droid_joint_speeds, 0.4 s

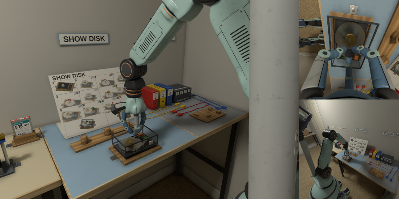R joints -14 18 111 -3 42 39, 418 111 86, 1 1 -100, 93 -38 0, 16, tips 0 -15 146, 13 8 146, -15 8 146. Torso joints 212. Base. Camera -146 457 464, 75 -56 -35, -60 -80 0

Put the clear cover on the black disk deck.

[0.00, 0.04, 0.02, 0.00, -0.06, 0.00, 0.99, 0.000, 0.000, 0.000, 0.000, 0.000, 0.000, 0.000, 0.000, 0.000, 0.000, 0.000, 0.000, 0.000]
